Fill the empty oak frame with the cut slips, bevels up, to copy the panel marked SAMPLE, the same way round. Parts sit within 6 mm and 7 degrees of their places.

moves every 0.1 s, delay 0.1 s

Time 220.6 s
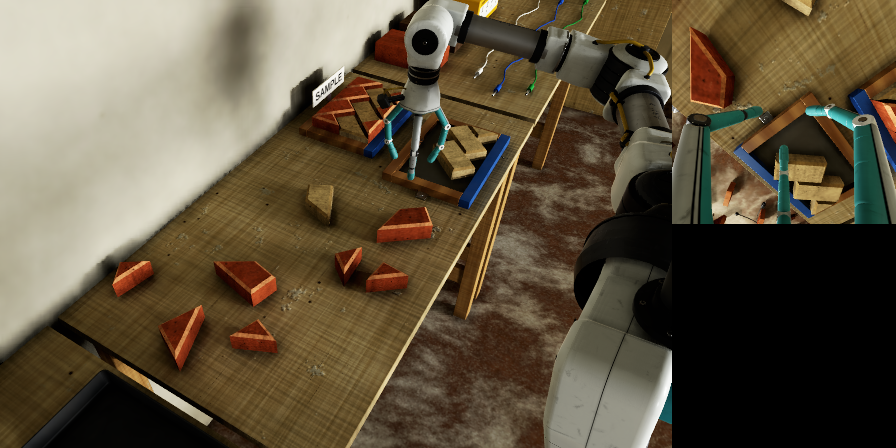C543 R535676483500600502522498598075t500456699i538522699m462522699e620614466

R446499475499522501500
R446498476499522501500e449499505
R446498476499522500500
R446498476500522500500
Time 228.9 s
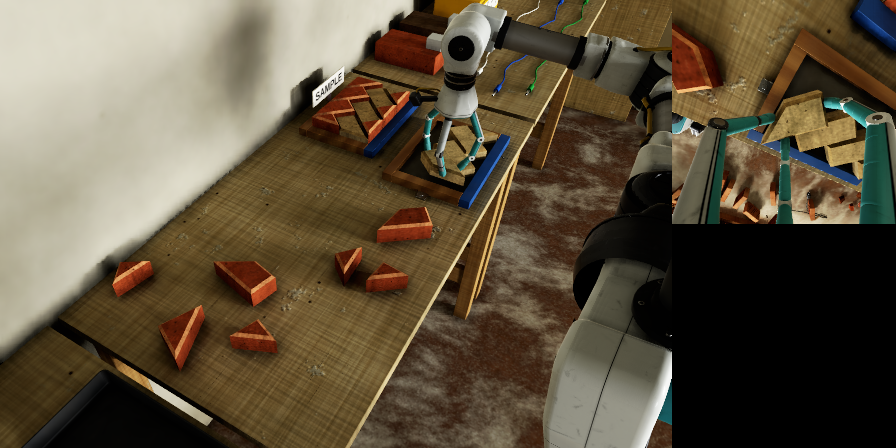C543 R559679486503600502551496586066t500479700i562536699m479515701e642615458

R501505498
R500505498
R500505499
R500505499
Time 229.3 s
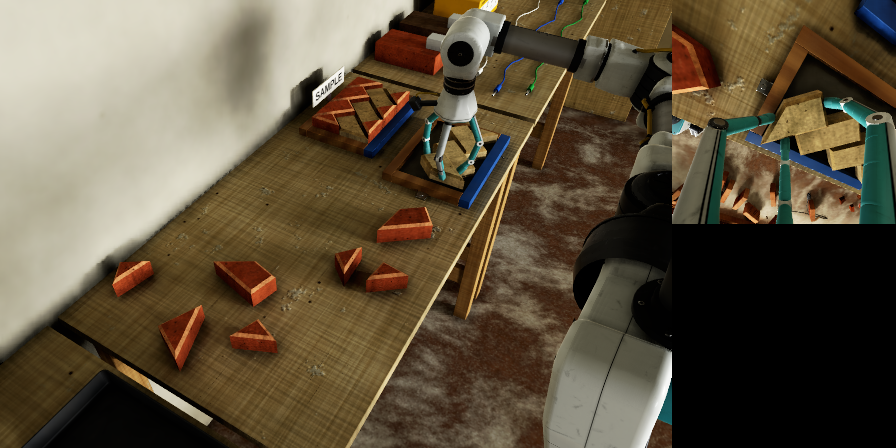C543 R560682486503600502551497586066t500479700i562536699m479515701e642615458

R500505499
R500505498
R500505498
R500505498
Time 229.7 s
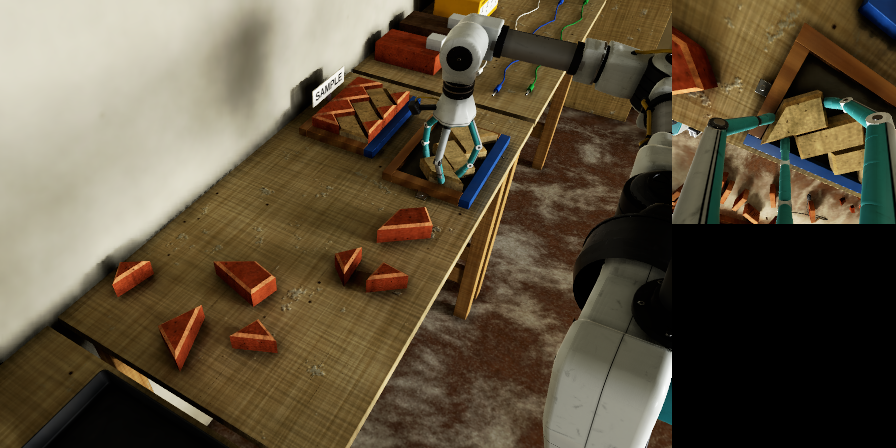C543 R559684486503600502551497586066t500479700i562536699m479515701e642615458

R500504499
hold
hold
Rt500488500i507504500m492505500
Rt500489500i509505500m488507500
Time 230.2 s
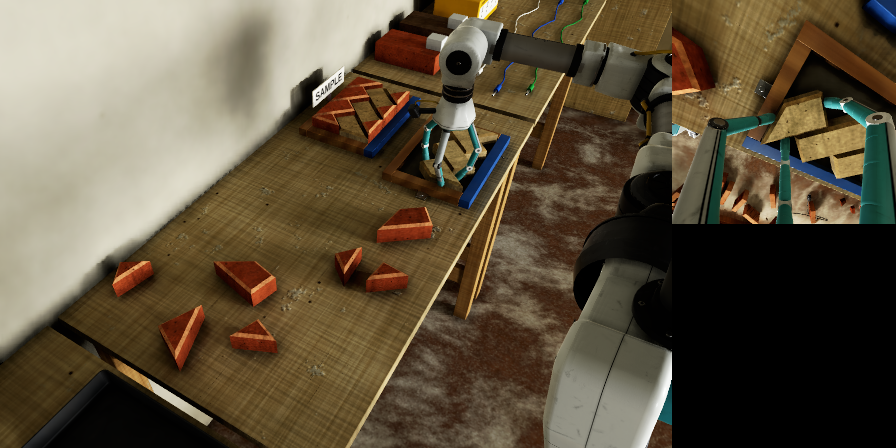C543 R559686486503600502551497586067t500479700i562536699m478515701e642616458

Rt500489499i510506499m487507500
R501499498t500488499i506503499m493504500
Rt500491500i499500500m502499500
Rt500500501i497498501m505496499
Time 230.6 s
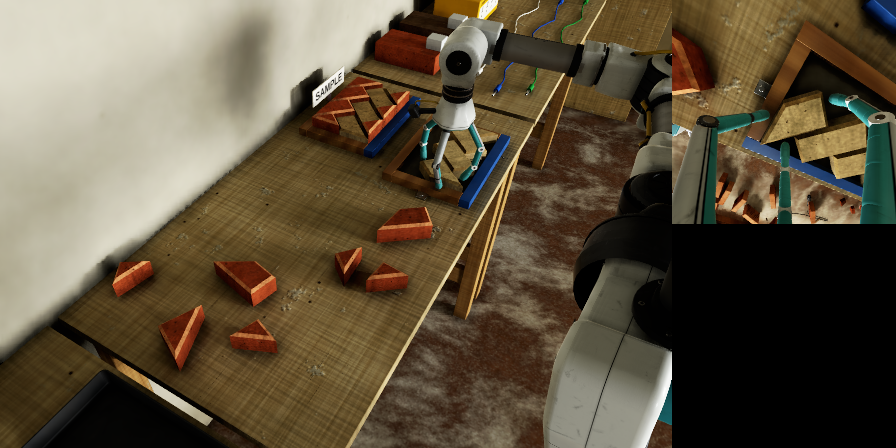C543 R560686486503600502551496586094t500463699i571542698m466522701e643616458

Rt500507501
Rt500511501
Rt500512500i499499500m501499500
Rt500511500
